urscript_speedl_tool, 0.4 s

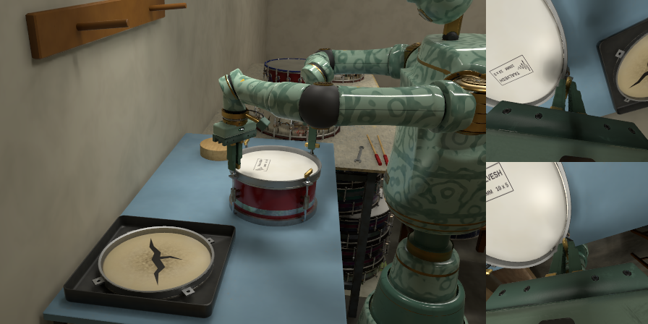R 214 490 1305, 0 100 -1, 25 1 97, 7. L -13 491 1146, 0 100 2, -73 1 -68, 7. Base. Camera 649, 1 39 92, 100 -2 0

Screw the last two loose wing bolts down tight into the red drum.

speedl(in_tool([-0.001, 0.000, 0.000, 0.01, -0.02, 2.23]), a=5) # right
rq_move(255) # right
speedl(in_tool([-0.001, 0.001, -0.002, 0.01, 0.02, 2.21]), a=5) # left
rq_move(255) # left
set_base([0.000, 0.000, 0.000])
